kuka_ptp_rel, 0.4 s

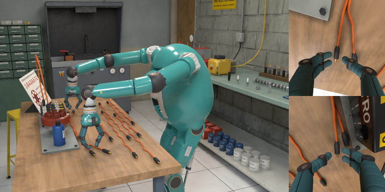R joints 82 49 -69 64 78 -87 50, 594 -289 47, 2 -15 -99, 95 -29 6, 25, tips 0 -22 146, 12 20 147, -12 20 146. L joints 78 54 -64 56 78 -85 31, 600 385 48, 2 12 -99, -98 -21 -5, 25, tips 0 22 145, 12 -21 147, -12 -20 146. Torso joints 472. Base. Camera 815 1664 595, -33 -91 -25, -94 35 -1

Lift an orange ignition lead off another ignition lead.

R: PTP_REL {A1 -2.26, A2 -0.93, A3 -0.37, A4 0.81, A5 -1.39, A6 2.01, A7 1.51}
R: GRIP(26.2)
L: PTP_REL {A1 -1.81, A2 -1.44, A3 -0.28, A4 -0.92, A5 -1.22, A6 2.66, A7 -1.56}
L: GRIP(25.8)
